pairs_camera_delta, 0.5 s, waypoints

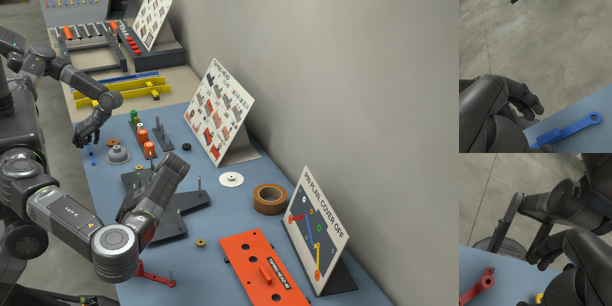R -253 211 1316, -1 83 56, -100 2 -4, 48, tips 15 15 125, 24 79 126, 6 79 126, -10 40 66, -21 39 59. L -552 -40 1846, -7 73 68, 92 -21 32, 38, tips 15 -21 124, 24 -73 125, 7 -74 125, -10 -41 66, -21 -39 59. Base. Camera 1063, 1 -83 -56

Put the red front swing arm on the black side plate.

R: position x=-3 y=+60 z=-2 rotation rx=+0.2 ry=-11.6 rz=-8.5 grip=+1 thumb thumb_x=+0 thumb_y=+0 thumb_z=+0 index index_x=+0 index_y=+0 index_z=+0 middle middle_x=+0 middle_y=+0 middle_z=+0 ring ring_x=+0 ring_y=+0 ring_z=+0 little little_x=+0 little_y=+0 little_z=+0 | L: position x=+0 y=+0 z=+0 rotation rx=-0.1 ry=+0.0 rz=+0.0 grip=-1 thumb thumb_x=+0 thumb_y=+0 thumb_z=+0 middle middle_x=+0 middle_y=+0 middle_z=+0 ring ring_x=+0 ring_y=+1 ring_z=+0 little little_x=+0 little_y=+0 little_z=+0 | base forward=+0 left=+0 turn_left=+0.0
